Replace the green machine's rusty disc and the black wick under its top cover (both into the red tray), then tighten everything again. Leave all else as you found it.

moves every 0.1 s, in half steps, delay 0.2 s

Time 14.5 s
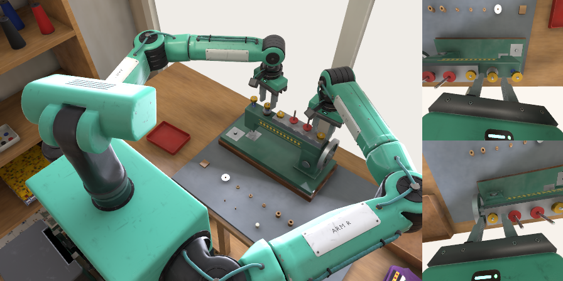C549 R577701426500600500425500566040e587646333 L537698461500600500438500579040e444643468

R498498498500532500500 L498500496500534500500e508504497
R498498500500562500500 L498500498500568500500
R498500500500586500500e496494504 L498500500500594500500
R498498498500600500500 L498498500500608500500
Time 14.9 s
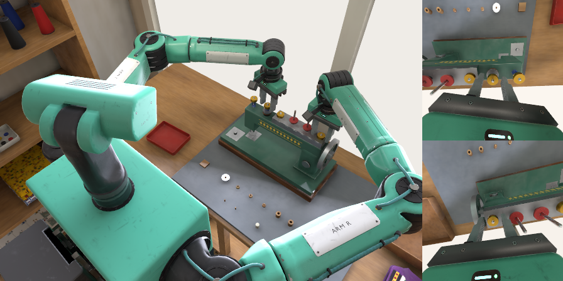C549 R577703426500600500431500572040e587647333 L537701461500600500446500584040e444644468

R498496498502606500500 L498498498498616500500e504506498
R498498498502606500500 L498498496498616500500
R498498498500606500500 L498496498500616500500
R498498498500606500500 L498498498500612500500e504510500
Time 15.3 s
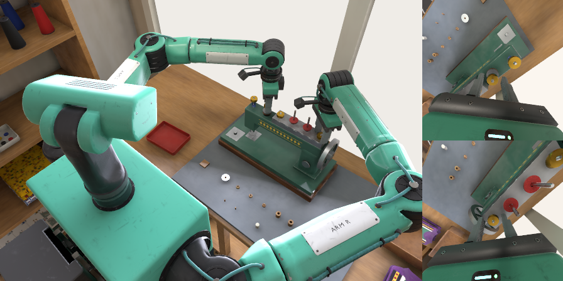C549 R577704426500600500491500600040e587646333 L537701461500600500517500599040e444645468

R498498498500606500500 L498500498500596500500
R498498498500604500500 L498498498500572498500
R498500496500606500500 L498500496500542500500
R498498498500606500500 L498498498500514500500
